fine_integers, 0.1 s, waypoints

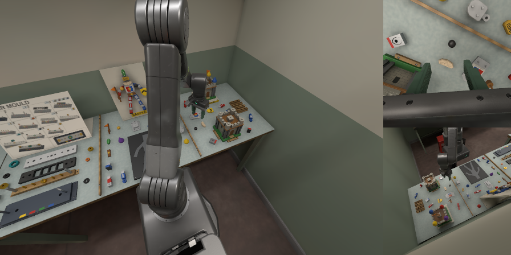R 427 -299 149, 0 -1 -100, 86 50 0, 54. Base. Camera -99 -31 744, 58 -25 -77, -39 -92 0
42678,-29881,14914,15635,27184,-127,5402,0,0,0

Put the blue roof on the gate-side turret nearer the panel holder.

44875,-27081,13745,14723,27727,31,5402,2,72,-1
